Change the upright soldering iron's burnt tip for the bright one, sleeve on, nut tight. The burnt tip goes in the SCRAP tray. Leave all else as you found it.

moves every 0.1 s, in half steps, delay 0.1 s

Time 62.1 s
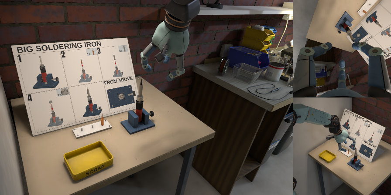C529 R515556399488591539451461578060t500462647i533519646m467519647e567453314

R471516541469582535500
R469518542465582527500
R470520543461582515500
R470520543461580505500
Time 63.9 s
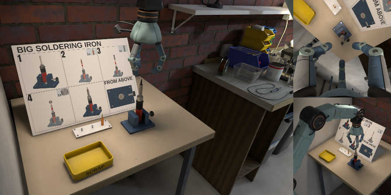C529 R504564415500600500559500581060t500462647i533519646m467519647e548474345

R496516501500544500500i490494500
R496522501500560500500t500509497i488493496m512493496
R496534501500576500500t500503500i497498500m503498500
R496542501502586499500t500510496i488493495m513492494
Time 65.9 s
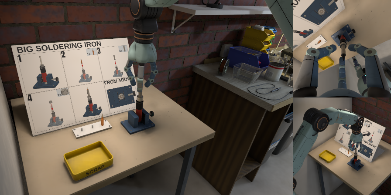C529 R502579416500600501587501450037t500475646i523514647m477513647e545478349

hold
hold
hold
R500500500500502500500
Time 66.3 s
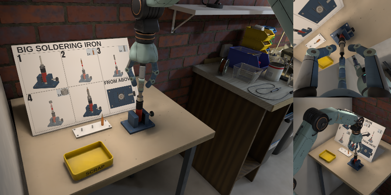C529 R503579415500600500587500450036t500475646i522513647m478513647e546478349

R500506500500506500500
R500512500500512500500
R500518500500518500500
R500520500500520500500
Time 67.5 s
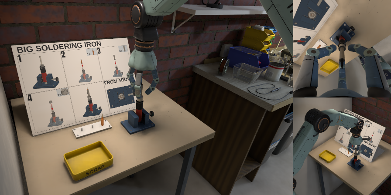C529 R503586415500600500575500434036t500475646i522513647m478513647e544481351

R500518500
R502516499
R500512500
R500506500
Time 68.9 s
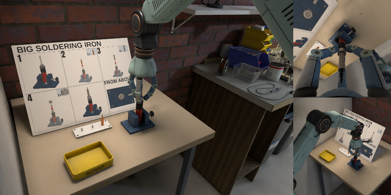C529 R503591415500600500577500436020t500482647i515509647m484509647e544482352

R500500500500472500500t500503499i496497498m505497498
R500500500500472500500t500509495i489493493m513493493
R500500500500474500500t500516493i483489489m520490489
R500500500500474500500t500512495i487491492m516493492
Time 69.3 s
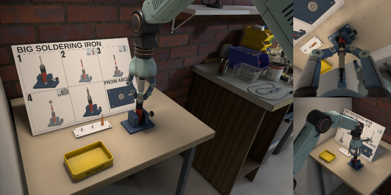C529 R503591415500600500588500453018t500482647i513509647m485507647e544482352

R500500500500474500500t500512495i488489492m517494491
R500500500500472500500t500513494i487487491m519493490
R500500500500472500500t500515492i485485489m521492488
R500498500500474500500t500516492i484484488
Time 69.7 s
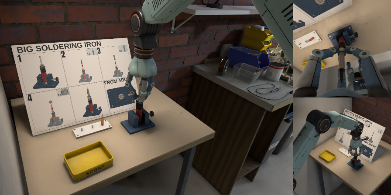C529 R503591415500600500596500471016t500483647i512510647m485506647e543483353

R500498500500474500500i485484488m521493488
R500498500500474500500i485483488m522494488
R500498500500474500500
R500498500500472500500
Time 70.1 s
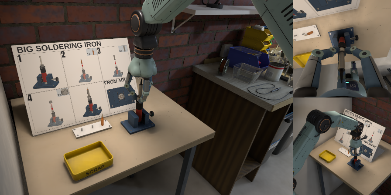C529 R503591415500600500600500493016t500484646i511510646m485505647e543483352

R500500500498472501500i486482488m523496488
R500500500498472501500
R500498500501474502500i487481488m524498488
R500498500501474502500
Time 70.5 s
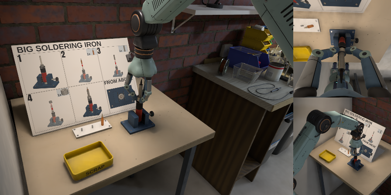C529 R503591415500600500599500513016t500484646i511510646m484504646e544483353

R500498500500472500500i488480488m525499488
R500500500500472500500
R500500500500472500500
R500498500500472500500i483486488m519493489
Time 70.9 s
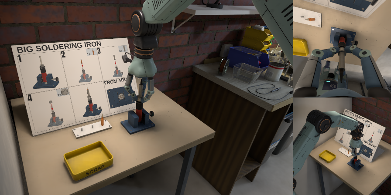C529 R503591415499600500595501530016t500484646i515506646m488509646e544483353

R500498503500476500500i479491488m515489490
R498498504500484500500i477494488m512487491
Ri477495488m512486491
R500500503
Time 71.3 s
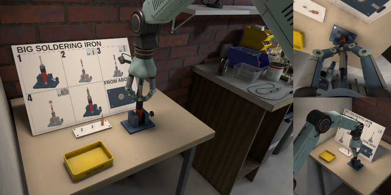C529 R503591414500600499589500546016t500484646i517502646m491512646e544483353

Ri477494488m513485490
R500498503500498500500t500514493i479494489m513486491
R500498503500480500500t500513493i480495490m512487491
R500500500500456500500t500509496i486498494m508491495
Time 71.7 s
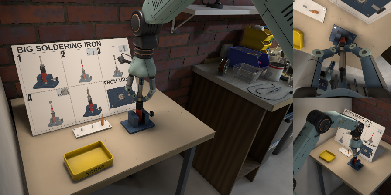C529 R503591415500600499587500549016t500484646i515505646m488509647e543483353

R500500500501438502500i485496493m510491494
R500500500500424500500t500510495m512492493
R502500499500410500500
R502500499498400501500i486493493m514493493
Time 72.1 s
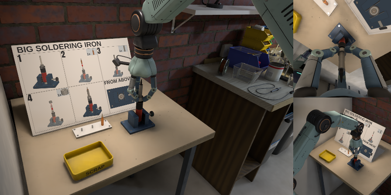C529 R503591415500600500560500580016t500484646i514508646m485507647e543483353

R502500499498394501500t500511495i486493492m514492492
R501500502500392500500
R501500502500392500500
R500500500500394500500
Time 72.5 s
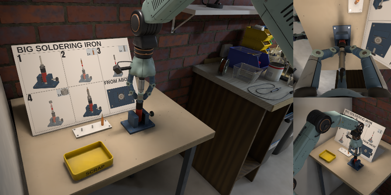C529 R503591415500600500479500598016t500484646i514507646m486508647e543483353

R500500500498392501500
R503500500498394501500
R501500502500396500500
R501498502500396500500
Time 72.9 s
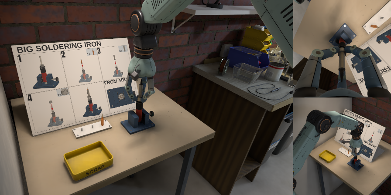C529 R503591415500600499421501561016t500484646i514508646m486508647e543483353

R501498502500394500500
R501500502500392500500
R500500500500394500500
R500500500498394501500
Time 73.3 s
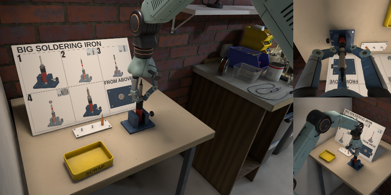C529 R503591415501600500403501477016t500484646i514508646m486508647e543483352

R500500500498394501500
R500500500500394500500
R500498500501394502500
R500500500500392500500
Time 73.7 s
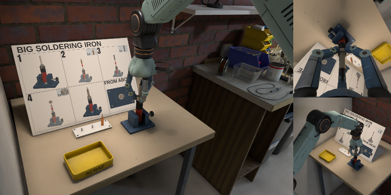C529 R503591415501600500439500421016t500484646i514508646m486508647e543483352

R500500500500392500500
R500500500500402500500
R500500500500438500500
R500500500500478500500
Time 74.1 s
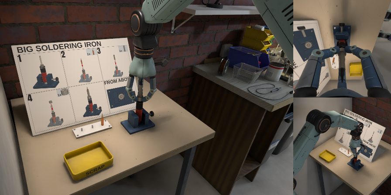C529 R503591415500600501518501402016t500484646i514508646m485508647e543482352

hold
Ri485494493m514493493
Rt500508496i489495495m511494495
Rt500503499i496498499m504498499
R500500500500506500500t500499500i501500500m499500500
R500500500500524500500t500497500i503501500m497501500
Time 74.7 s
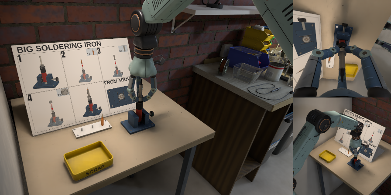C529 R503591415500600501522501402017t500484647i514508647m485509647e543482352

R500500500500546500500t500495499i504503499m496502499
R500500500500574500500
R500500500500598500500t500497500i503502500
R500500500500608500500
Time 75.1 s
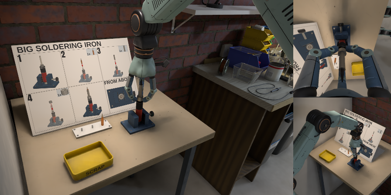C529 R503591415500600501479501402026t500479646i518510646m481510646e544482352

R500500500499610498500m499501500
R500500500499612498500
R500500500500614500500
R498500501502612499500
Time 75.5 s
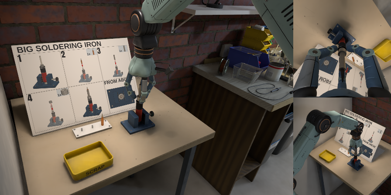C529 R503591415501600500420500441028t500478646i519511646m480511646e543483352

R500500500502610499500
R500500500500612500500
R500500500500614500500
R500500500500612500500
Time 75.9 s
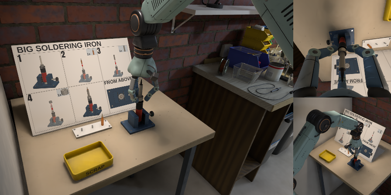C529 R503591415500600500402500519028t500478646i519511646m480511646e543483352

R500500500500610500500
R500500500500610500500
R500500500500612500500
R500500500500612500500
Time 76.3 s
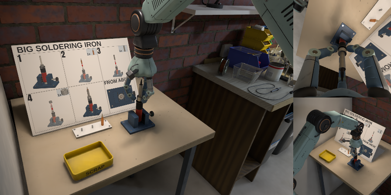C529 R503591415500600500448500585028t500478646i519511646m480511646e543483353

R501500502500610500500
R500500500500610500500
R500500500500610500500
R500500500499612498500
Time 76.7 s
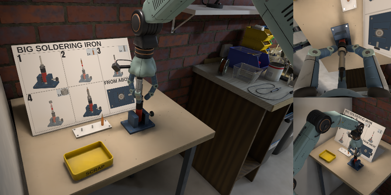C529 R503591415499600500537501593028t500478646i519511646m480511646e544482353

R500500500499612498500
R500500500502610499500
R500498500502612499500
R500498500500610500500
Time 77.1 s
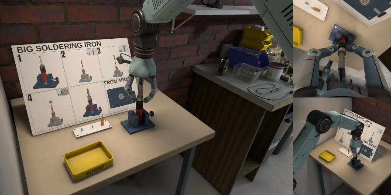C529 R503591415500600500590501544028t500478646i519511646m480511646e544483353

R500500500500612500500
R500502500502610499500
R499500498502604499500
R500500500500566500500
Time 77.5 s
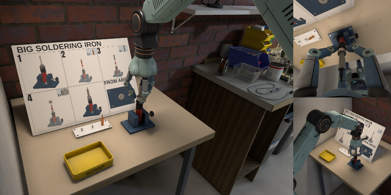C529 R503591415500600501589501455028t500478646i519511646m480511646e544482352

R500500500
hold
R500500500500500500500
hold
Rt500504500i496498500m504498500
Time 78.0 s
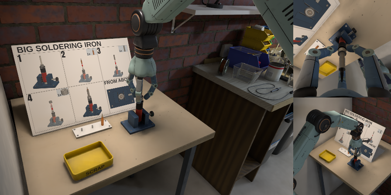C529 R503591415499600501579501438028t500478646i519511646m480511646e544482352

R500500500500498500500
R500500500500494500500t500504500i496498500m504498500
R500500500500490500500t500504500i496498500m504498500
R500500500500488500500t500504500i496497500m504498500
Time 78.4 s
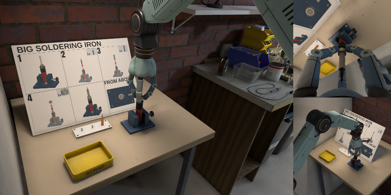C529 R503591415499600501581501442020t500482646i515509647m484509647e544482352

R500500500500478500500t500501500i498499499m502499499
R500500500500462500500t500505497i493496496m507496496
R500500500500432500500t500509495i488493493m512493493
R500500500500406500500t500510494i487491492m514493492
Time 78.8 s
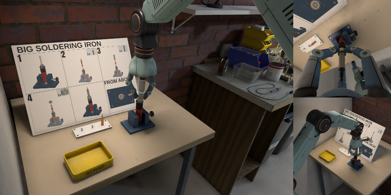C529 R503591415499600500595501469017t500484646i513509646m485508646e544482352

R500500500500390500500t500509496i488491493
R500498500500390500500i489491493m513495493
R500498500500390500500
R500498500498388501500m513495494
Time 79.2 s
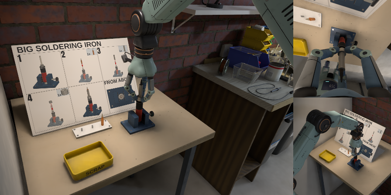C529 R503591415500600500592500539016t500483646i513508646m485507646e544482352

R500498500498388501500
R502498499500388500500
R502498499500390500500
R500500500500390500500
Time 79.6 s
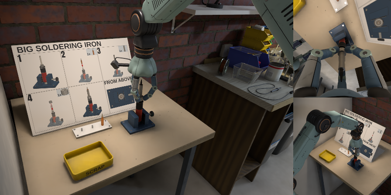C529 R503591415500600500533500594016t500484646i514508646m486508646e544483352

R500500500500388500500
R502498499498390501500
R500498500498388501500
R501500502500390500500
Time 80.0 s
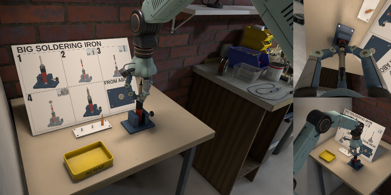C529 R503591415500600499453501588016t500484646i514508646m486508646e543483353

R500498500500390500500
R500498500500388500500
R501500502500388500500
R501498502500388500500
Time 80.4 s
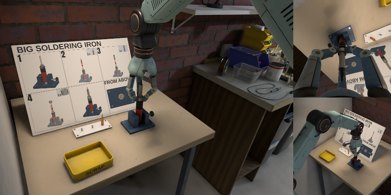C529 R503591415501600500401501514016t500484646i514508646m486508646e543483353

R500498500498388501500
R500500500498390501500
R501500502501390502500
R500498500501390502500
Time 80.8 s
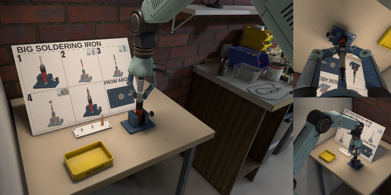C529 R503591415500600500417500445016t500484646i514508646m486508646e543483353

R500498500500390500500
R500500500500388500500
R500500500500388500500i489490493
R500498500500394500500
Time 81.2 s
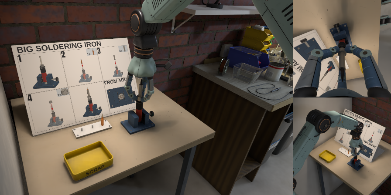C529 R503590415500600500483501401016t500484646i514508646m486508646e543482352

R500500500500434500500
R500500500500474500500
hold
hold
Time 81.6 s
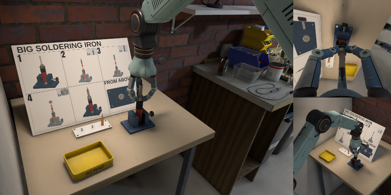C529 R503590415500600501524501403016t500484646i514507646m486508646e543482352

R500498500500502500500t500507497i491494495m509496496
R500498500500506500500t500502499i497498499m503499499
R500500500500524500500t500499500i501500500m499500500
R500500500500548500500t500497500i503501500m497501500
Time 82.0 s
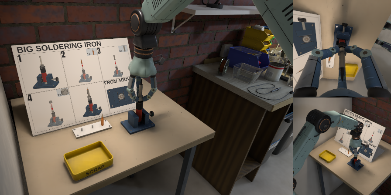C529 R503590415500600501516501401019t500483646i515508647m485509646e543482352

R501500502500576500500t500496500i503502500m497501500
R501500502500598500500
R500500500500608500500i502502500
R500500500500610500500t500499500m498501500
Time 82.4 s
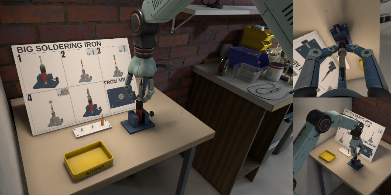C529 R503590415500600500461500408025t500479646i518510647m483510646e544482352

R500500500500614500500t500499500i501501500
R500500500500612500500i501501500
R500500500499612498500
R500500500499610498500
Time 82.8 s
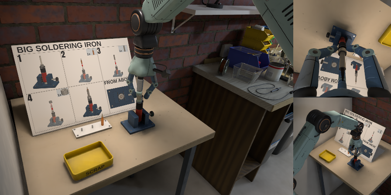C529 R503590415500600500403500478028t500478646i519511646m481511646e543483352

R500500500502612499500
R500500500502610499500
R500500500500610500500
R500500500500612500500
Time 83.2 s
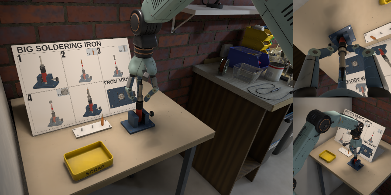C529 R503590415500600500417501556028t500478646i519511646m481511646e543483352

R500500500500614500500
R500500500500612500500
R500500500500612500500
R500500500500610500500
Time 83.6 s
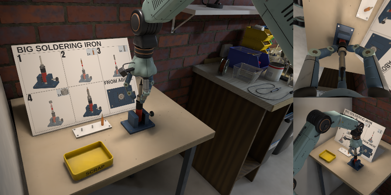C529 R503590415500600499476501597028t500478646i519511646m481511646e543483353

R500500500502612499500
R500500500502610499500
R500500500500612500500
R500500500500610500500
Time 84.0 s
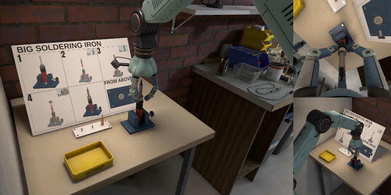C529 R503590415500600500556500583028t500478646i519511646m481511646e544482352

R500500500500610500500
R500500500500614500500
R500500500500614500500
R500500500500610500500
